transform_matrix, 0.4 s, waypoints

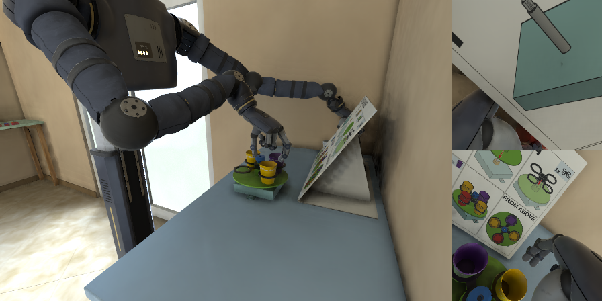R 459 71 134, -1 2 -100, 100 -4 -1, 64, tips 15 7 124, 24 86 125, 7 86 125, -10 40 65, -22 39 58. L 667 547 87, -3 19 -98, -98 -18 0, 33, tips 15 -24 124, 23 -72 126, 6 -71 125, -10 -40 60, -21 -40 54. Base. Camera 634 -495 336, -46 83 -30, 88 47 -4
right matrix: 0.040 0.999 -0.012 0.459 0.999 -0.039 0.024 0.071 0.024 -0.013 -1.000 0.134; gripper: 0.064; thumb: 0.015 0.007 0.124; index: 0.024 0.086 0.125; middle: 0.007 0.086 0.125; ring: -0.010 0.040 0.065; little: -0.022 0.039 0.058
left matrix: 0.177 -0.984 -0.030 0.667 -0.966 -0.179 0.188 0.547 -0.190 -0.005 -0.982 0.087; gripper: 0.033; thumb: 0.015 -0.024 0.124; index: 0.023 -0.072 0.126; middle: 0.006 -0.071 0.125; ring: -0.010 -0.040 0.060; little: -0.021 -0.040 0.054
base: 0.000 0.000 0.000

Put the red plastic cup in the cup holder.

right matrix: 0.131 0.989 -0.074 0.454 0.962 -0.109 0.250 0.059 0.239 -0.104 -0.965 0.181; index: 0.024 0.087 0.125; middle: 0.007 0.087 0.125; ring: -0.010 0.040 0.066; little: -0.021 0.039 0.058
left matrix: 0.179 -0.983 -0.032 0.629 -0.967 -0.181 0.180 0.548 -0.183 -0.001 -0.983 0.149; gripper: 0.018; thumb: 0.016 -0.036 0.121; index: 0.023 -0.065 0.124; middle: 0.006 -0.065 0.123; ring: -0.010 -0.041 0.057; little: -0.021 -0.041 0.052
